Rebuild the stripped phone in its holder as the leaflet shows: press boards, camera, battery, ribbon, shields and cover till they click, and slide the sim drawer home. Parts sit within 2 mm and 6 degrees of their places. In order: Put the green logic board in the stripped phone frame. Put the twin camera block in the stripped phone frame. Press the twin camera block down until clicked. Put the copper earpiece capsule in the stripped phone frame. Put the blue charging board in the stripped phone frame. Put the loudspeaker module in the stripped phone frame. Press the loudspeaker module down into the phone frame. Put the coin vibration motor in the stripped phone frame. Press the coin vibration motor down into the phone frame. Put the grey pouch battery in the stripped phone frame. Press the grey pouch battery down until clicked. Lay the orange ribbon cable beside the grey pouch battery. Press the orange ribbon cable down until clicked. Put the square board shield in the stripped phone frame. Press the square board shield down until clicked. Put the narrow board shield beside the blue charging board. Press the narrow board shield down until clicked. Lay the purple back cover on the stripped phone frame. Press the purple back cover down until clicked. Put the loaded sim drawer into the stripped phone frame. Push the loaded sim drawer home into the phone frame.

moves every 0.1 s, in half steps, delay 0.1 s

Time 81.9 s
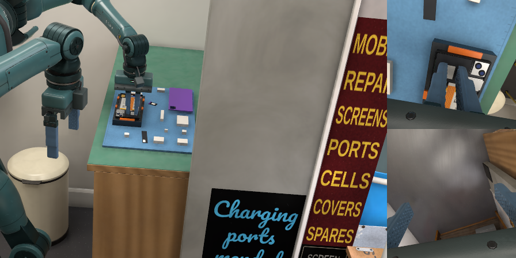C529 R449658508500600500516500599110e405616448 L475711645501600499400501500013e425634697

L500520500
L500524500
L500526500499500501500
L500526500
hold
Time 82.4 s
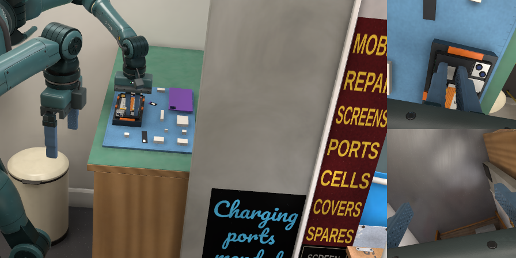C529 R448658508500600500516500599110e405616448 L476712645501600500400501500013e426634697

hold
hold
hold
hold
hold
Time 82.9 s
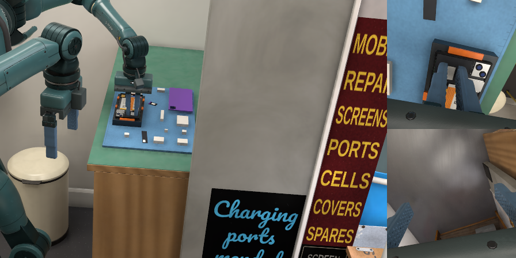C529 R448658508500600500516500599110e405616448 L476712645501600500400501500013e426634697

hold
hold
hold
hold
hold
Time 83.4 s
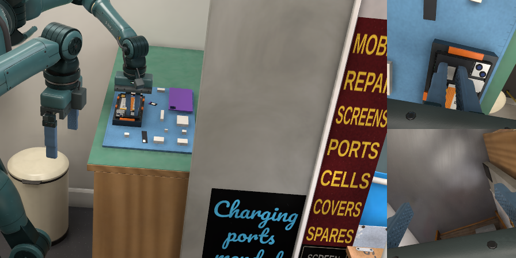C529 R448658508500600500517500599110e405616448 L476712645501600500400501500013e426634697

hold
hold
L500512500
L499498499
L503480492
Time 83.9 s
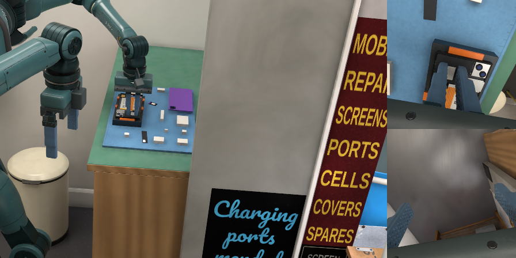C529 R448658508500600500517500599110e405616448 L476712645501600500400501500013e426634697

L511466477500498500508
L527474449500492500500
L542492424500488500507
L547508415500488500500
L542516421500488500500
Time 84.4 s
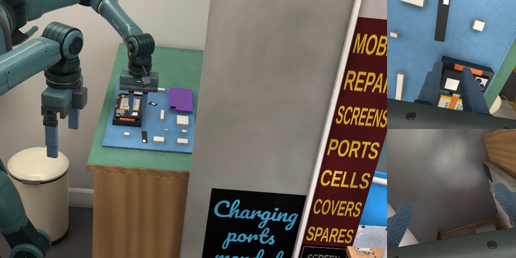C529 R449658508500600500516500599110e405616448 L481707635500600500400500495026e435633692

L525526450
L510534481499496499500
L502524496
hold
L500500500
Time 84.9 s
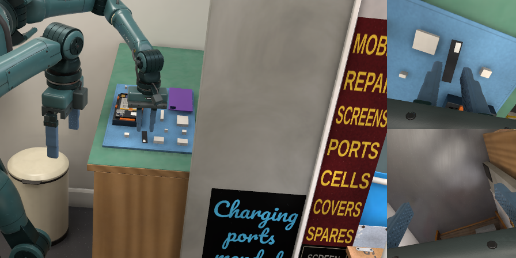C529 R449658508500600500516500599110e405616448 L487713623500600500401500489026e445636682

hold
hold
hold
L500516500500502500500e504496496
L501530499e509504489
L501528499500502500500
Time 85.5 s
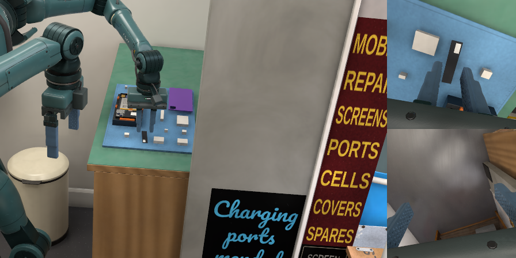C529 R449658508500600500516500599110e405616448 L487714623501600499401500489026e446635682

L500518500
L499510501
hold
hold
hold
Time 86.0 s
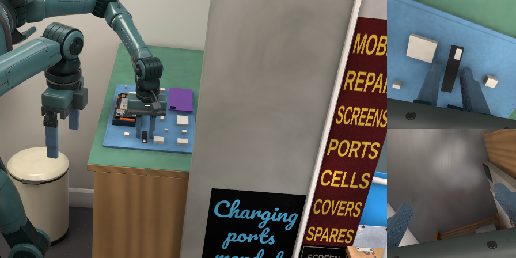C529 R449658508500600500516500599110e405615448 L487719623501600499400501490026e446637681

hold
L500500500500500500484
hold
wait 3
L500500500500500500495
L500488500
